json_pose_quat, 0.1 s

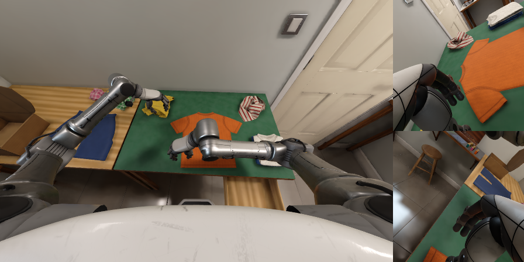R 371 72 903, 1 0 -100, -1 100 0, 43, tips 14 21 134, 25 80 135, 6 81 135, -11 81 131. L 628 204 955, 2 -6 -100, -40 91 -7, 43, tips 14 -22 134, 25 -80 135, 6 -80 135, -11 -81 131. Base. Head 0 56. Camera 127 1 1498, 56 0 -83, 0 -100 0
{"right": {"position": [0.371, 0.072, 0.903], "rotation": [0.003, -0.003, 1.000, 0.002], "gripper": 0.043, "thumb": [0.014, 0.021, 0.134], "index": [0.025, 0.080, 0.135], "middle": [0.006, 0.081, 0.135], "ring": [-0.011, 0.081, 0.131]}, "left": {"position": [0.628, 0.204, 0.955], "rotation": [0.004, -0.204, 0.978, -0.034], "gripper": 0.043, "thumb": [0.014, -0.022, 0.134], "index": [0.025, -0.080, 0.135], "middle": [0.006, -0.080, 0.135], "ring": [-0.011, -0.081, 0.131]}, "base": [0.000, 0.000, 0.000], "head": [0.002, 0.978]}

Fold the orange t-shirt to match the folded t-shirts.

{"right": {"position": [0.371, 0.072, 0.892], "thumb": [0.014, 0.022, 0.134], "index": [0.025, 0.081, 0.135]}, "left": {"position": [0.632, 0.186, 0.928], "rotation": [0.007, -0.178, 0.983, -0.035], "thumb": [0.014, -0.021, 0.134]}}
